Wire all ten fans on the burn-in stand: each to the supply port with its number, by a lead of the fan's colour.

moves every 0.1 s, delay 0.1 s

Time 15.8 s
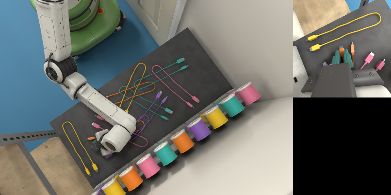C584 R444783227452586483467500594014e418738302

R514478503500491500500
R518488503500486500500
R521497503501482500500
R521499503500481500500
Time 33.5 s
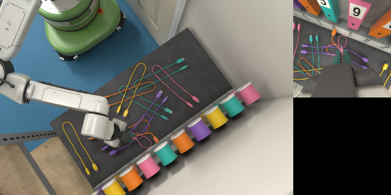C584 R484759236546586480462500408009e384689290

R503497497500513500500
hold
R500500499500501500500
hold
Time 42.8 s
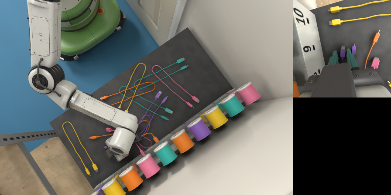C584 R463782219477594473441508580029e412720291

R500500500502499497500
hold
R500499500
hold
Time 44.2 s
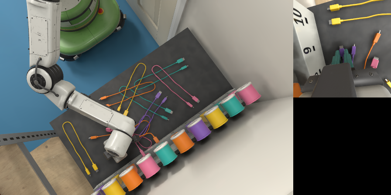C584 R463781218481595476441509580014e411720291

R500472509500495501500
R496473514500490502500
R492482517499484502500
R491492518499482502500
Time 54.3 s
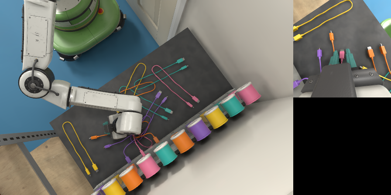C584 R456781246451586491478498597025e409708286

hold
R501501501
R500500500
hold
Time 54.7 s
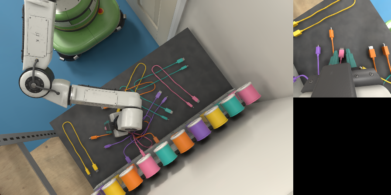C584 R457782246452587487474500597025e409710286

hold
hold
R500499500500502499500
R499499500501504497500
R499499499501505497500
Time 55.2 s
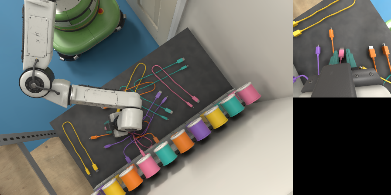C584 R457782246452587488475500597025e409710286

R499499499500506497500e498499500
R500499500500506497500
R499499499501505497500
R500499499501505497500
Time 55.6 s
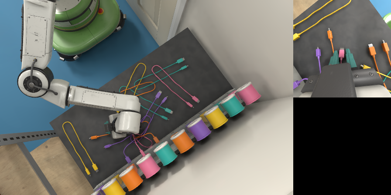C584 R457782246455589492483500599025e408710286

R500499500500505497500
R500499500500505497500
R499499500500505497500
R499499500500506497500
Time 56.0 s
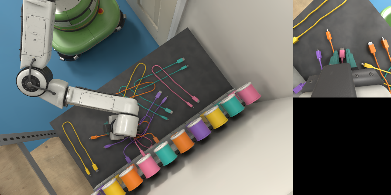C584 R457782245459591496491500600025e406711287

R500499500500506497500
R500500500500505497500
R499499500500505497500
R499499499500505497500
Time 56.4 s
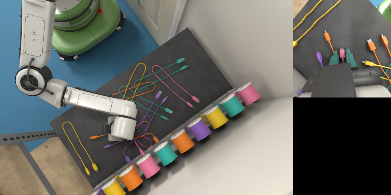C584 R456782245463593500499500600025e405712288

R500499499500505497500
R500499500500505497500
R500499500500505497500e496499501
R500499500500506497500
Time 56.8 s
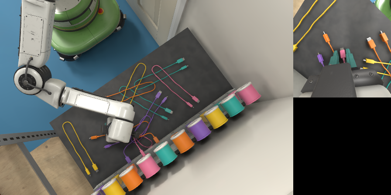C584 R456781245467594502507500600025e404713289

R499499500500506497500
R500500500500505497500
R501499500499505497500
R501499500499505497500e498509505
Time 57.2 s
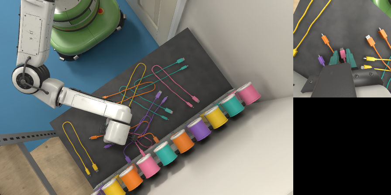C584 R456781245472596505515499599025e402713290

R499499499499505497500e499516508
R499500499499505497500e501519510
R499499500500505497500e502518510
R500499500499505498500e503518510
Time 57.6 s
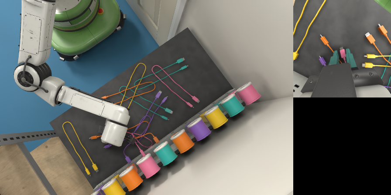C584 R456781245477597505522500597025e401719293

R500499500499505498500e503516509
hold
R500500500500501499500
hold
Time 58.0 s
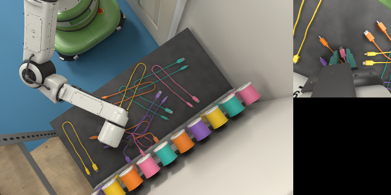C584 R456781245480598506529500596025e402725296

hold
R500499500500500500474
hold
hold
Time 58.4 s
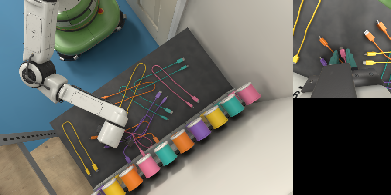C584 R456781245481598506529500596025e402725296

hold
hold
hold
hold
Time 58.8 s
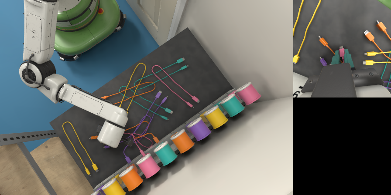C584 R456781245481598506529500596016e402725296

hold
R502487498500498501500
R505477495500494502500
R504482492500488502500
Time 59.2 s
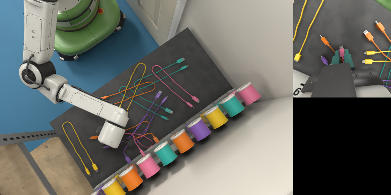C584 R457777244480598506527500596016e402724296

R501494490501484503500
R499499489501482503500
R500499489500482503500
R499499489499482503500e501488493
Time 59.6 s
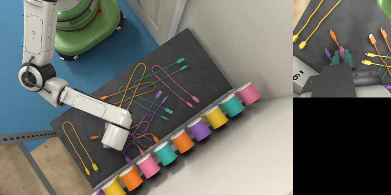C584 R457774239475597501503499600016e405719292

R500500490500482503500e500488493
R500499490500482503500e501490494
R500499490499482503500e501492495
R500499489498482503500e500492496
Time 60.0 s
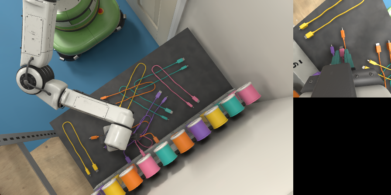C584 R457774235471595493476500597016e405715289

R501500489498481503500e498492497
R501499490499481503500
R501499490499482503500
R501499489498482503500
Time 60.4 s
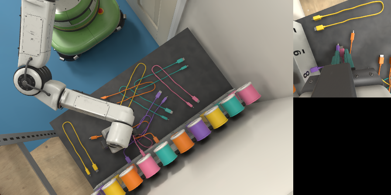C584 R458774230470594483450500587016e405711288

R501500490498482502500
R500500490498482502500
R501499490497482502500e492491499
R501499490497482502500
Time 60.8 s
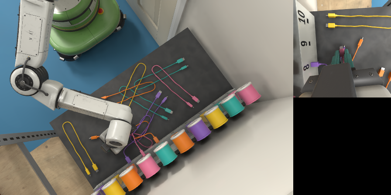C584 R458774226472592472428500570016e403709288

R501499491497482502500
R501500491497482502500
R501499491497482502500
R501499491497482501500e489492501
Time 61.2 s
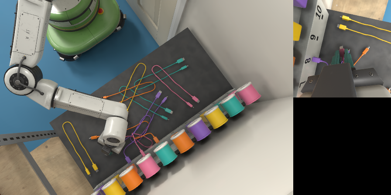C584 R459774222479590461412500548016e399706288

R502500491497482501500
R502499491497482501500
R502499491497482501500
R501499491497481500500
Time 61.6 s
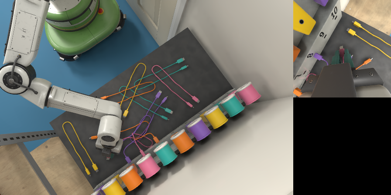C584 R459774218489587453403500523016e395704288

R501500492497481500500e488494503
R501499492496482500500e488492503
R502499491496482500500
R501500491497482499500
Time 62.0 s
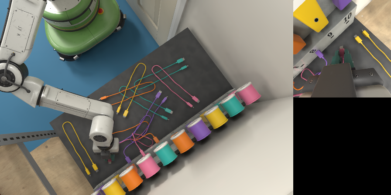C584 R460774214502585447400500495016e390701290

R501500492497482499500
R501499492497482499500
R501499492497482499500
R501499492497482499500e494489500
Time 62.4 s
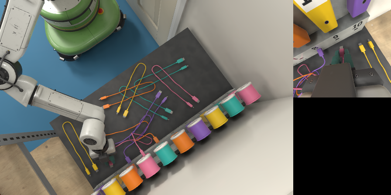C584 R461773210518582446405500468016e386699291

R501500493497482499500e495486499
R501499494497484498500e497488498
R500499495498488498500e498491499
R500499497499493499500e500495499
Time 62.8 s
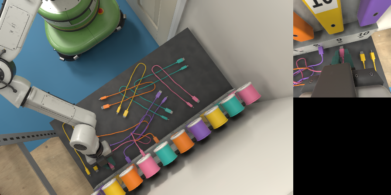C584 R461774207533579449416500446016e384695291

R500500499500498500500
hold
hold
R501500500503500496500
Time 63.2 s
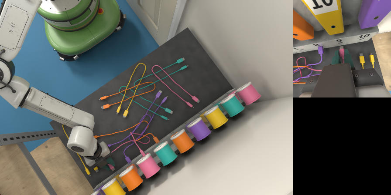C584 R461774207535579450418500443016e384693291

R501500500505500492500
R501500499506500490500
R500500498507500490500
R501500498507500490500
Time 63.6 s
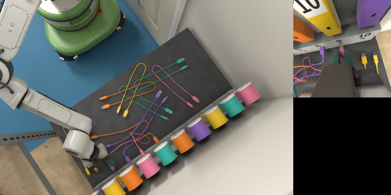C584 R462774206543578454419511443016e384691290

R501500498506500490500e507487494
R503500496504500493500
R504499494502500497500e507502496
R506500493501500499500e508503497
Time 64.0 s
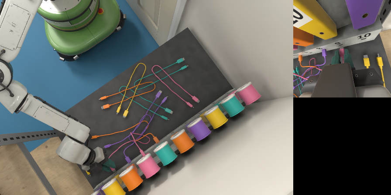C584 R463774205554575461421528445016e387686288

R505500493e509504495
R506498491e509503496
R507499489e510505496
R506498490e508502497
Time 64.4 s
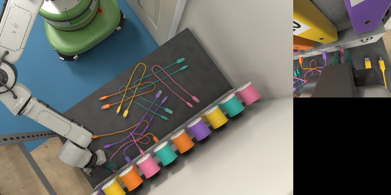C584 R464774203554576463422529445016e390687287

hold
hold
R506498490
R507498488
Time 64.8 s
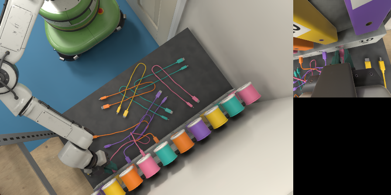C584 R464774203553576464422528445016e391687286

hold
hold
hold
R501498497
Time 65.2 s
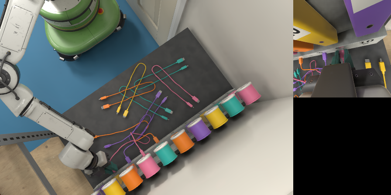C584 R465775202553577464421528445016e392688286

R498498502
R497498503
hold
hold
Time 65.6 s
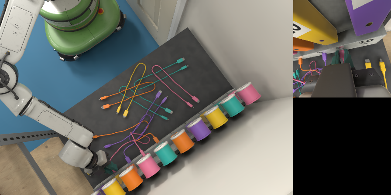C584 R465775202554575461421528445016e390687286

R498498503500500500510
hold
hold
hold
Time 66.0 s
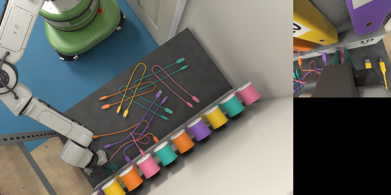C584 R465775202554575461421528445016e390687286

hold
hold
hold
R498500503498500503500e496502502
R496501506496500506500e490510506
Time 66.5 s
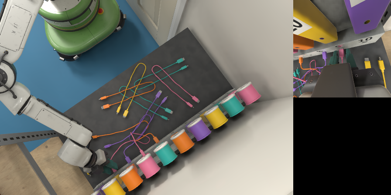C584 R464774203554575461421528445026e389687287

R495502507495500508500
R496502507494500508500
R496502507494500508500
R496503507494500508500
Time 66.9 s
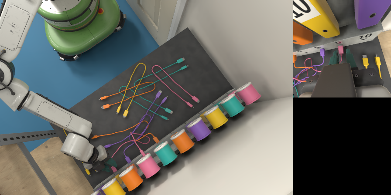C584 R462775206545577456419515443026e385692290

R496504506494500508500
R497505506495500507500
R497503504
hold
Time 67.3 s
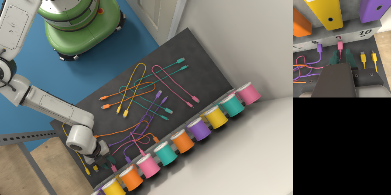C584 R461776208536578449418501443026e382699293

hold
R500501501
R500501501500500500485
hold
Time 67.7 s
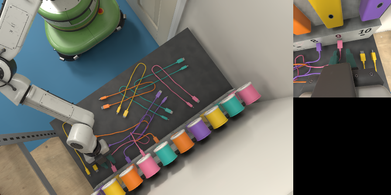C584 R460777208536578449418500443026e382699294

hold
hold
hold
hold
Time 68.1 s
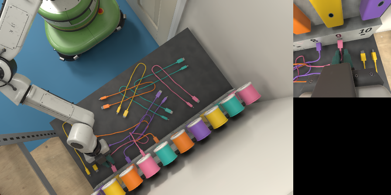C584 R460777209536578449418500443011e382699294

R500499499
R502499496
R505499493
R507499491
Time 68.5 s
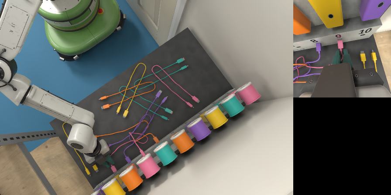C584 R460777208536578449418500443011e382699293

R508498489
R509497489
hold
hold
